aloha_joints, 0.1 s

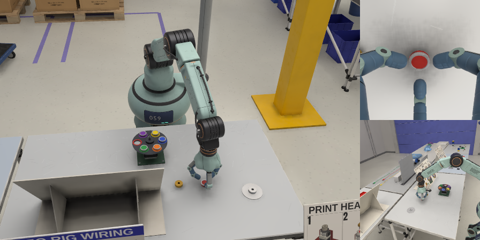R joints -18 44 72 -3 57 -47, 569 192 24, 0 0 -100, 40 92 0, 37, tips 0 -26 133, 23 13 133, -23 13 132. Torso joints 268. Base. Camera 1454 64 990, -79 2 -61, 1 100 2
[-0.318, 0.769, 1.249, -0.056, 0.990, -0.817, 0.26, 0.000, -0.026, 0.133, 0.023, 0.013, 0.133, -0.023, 0.013, 0.132, 0.268, 0.000, 0.000, 0.000]

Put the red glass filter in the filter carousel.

[-0.316, 0.783, 1.246, -0.055, 0.980, -0.819, 0.24, 0.000, -0.024, 0.133, 0.021, 0.012, 0.133, -0.021, 0.013, 0.132, 0.268, 0.000, 0.000, 0.000]
